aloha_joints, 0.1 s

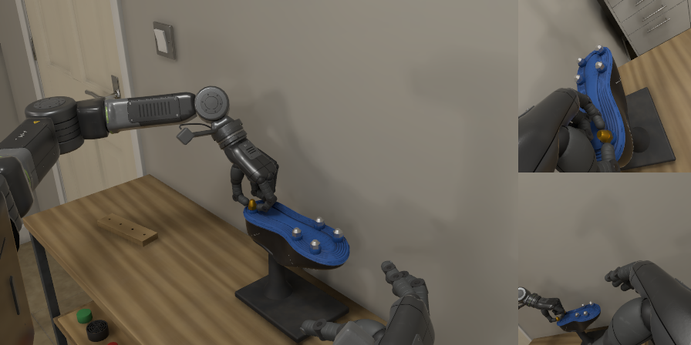R joints 38 38 -15 108 -76 53 -147, 462 -98 356, -21 95 -22, 93 27 25, 96, tips 15 -12 123, 21 106 124, 4 106 125, -13 107 122, -28 104 102. L joints 98 77 -94 87 117 -65 -48, 465 420 203, -1 1 -100, -62 79 1, 11, tips 18 -28 106, 18 -64 108, 7 -44 66, -10 -42 59, -22 -40 53. Torso joints 304. Base. Camera 246 -622 785, 20 88 -43, 97 -24 -6
[1.704, 1.346, -1.643, 1.510, 2.049, -1.142, -0.836, 0.11, 0.018, -0.028, 0.106, 0.018, -0.064, 0.108, 0.007, -0.044, 0.066, -0.010, -0.042, 0.059, -0.022, -0.040, 0.053, 0.655, 0.661, -0.257, 1.890, -1.332, 0.920, -2.562, 1.00, 0.015, -0.012, 0.123, 0.021, 0.106, 0.124, 0.004, 0.106, 0.125, -0.013, 0.107, 0.122, -0.028, 0.104, 0.102, 0.304, 0.000, 0.000, 0.000]

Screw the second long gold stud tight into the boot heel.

[1.721, 1.434, -1.655, 1.706, 1.759, -0.975, -0.280, 0.11, 0.018, -0.029, 0.106, 0.017, -0.065, 0.108, 0.007, -0.044, 0.071, -0.010, -0.042, 0.061, -0.022, -0.040, 0.055, 0.656, 0.661, -0.257, 1.888, -1.332, 0.920, -2.562, 1.00, 0.015, -0.012, 0.123, 0.021, 0.106, 0.124, 0.004, 0.106, 0.125, -0.013, 0.107, 0.122, -0.028, 0.104, 0.102, 0.304, 0.000, 0.000, 0.000]
